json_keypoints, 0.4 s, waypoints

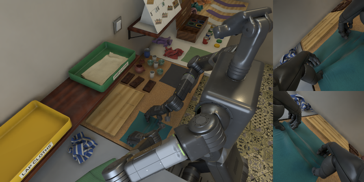R 300 -50 15, 0 3 -100, 98 19 1, 48, tips 14 16 124, 21 76 125, 4 82 125, -13 80 122, -27 80 110. L 308 127 14, 2 -3 -100, -98 19 -2, 26, tips 16 -34 121, 21 -72 125, 4 -77 124, -13 -79 122, -27 -80 109. Base. Camera 28 638 1047, 34 -60 -72, -87 -49 0
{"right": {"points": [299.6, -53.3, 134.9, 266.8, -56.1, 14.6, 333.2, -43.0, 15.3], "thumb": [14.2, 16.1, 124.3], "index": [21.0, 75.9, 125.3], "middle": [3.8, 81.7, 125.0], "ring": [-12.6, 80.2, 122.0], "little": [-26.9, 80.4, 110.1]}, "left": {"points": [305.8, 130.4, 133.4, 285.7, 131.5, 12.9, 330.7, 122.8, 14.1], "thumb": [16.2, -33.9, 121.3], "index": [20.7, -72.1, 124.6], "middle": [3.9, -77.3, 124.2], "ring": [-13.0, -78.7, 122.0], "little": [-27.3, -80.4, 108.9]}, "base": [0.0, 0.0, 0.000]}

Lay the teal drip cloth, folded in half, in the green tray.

{"right": {"points": [300.5, -54.6, 130.4, 278.2, -55.7, 9.9, 326.5, -46.2, 11.0], "thumb": [15.4, 21.7, 124.2], "index": [21.0, 74.8, 125.3], "middle": [3.8, 77.7, 125.0], "ring": [-12.6, 72.0, 122.1], "little": [-27.7, 74.4, 109.2]}, "left": {"points": [304.8, 131.3, 130.4, 270.5, 135.1, 9.7, 342.9, 121.1, 11.2], "thumb": [15.1, -11.1, 123.8], "index": [20.6, -81.9, 125.1], "middle": [3.9, -82.4, 125.1], "ring": [-13.0, -83.3, 122.0], "little": [-27.4, -84.5, 109.2]}, "base": [0.2, 0.0, 0.000]}
